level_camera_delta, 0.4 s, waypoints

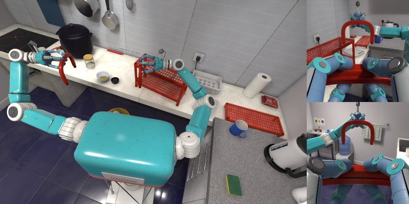R -25 516 681, -100 1 -4, -2 69 73, 25, tips 0 -19 121, 19 0 122, 0 19 122, -18 0 122. L -448 512 662, 100 1 4, 3 -69 -72, 25, tips 0 17 122, 17 0 122, 0 -21 122, -20 0 123. Base. Camera 971, 7 79 62, 100 -9 0

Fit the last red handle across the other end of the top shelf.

R501499500500500500485t500526483i463498471m502466475r536498471 L500500500500500500485t498472480i469507477m492533478r540506468 B602498371
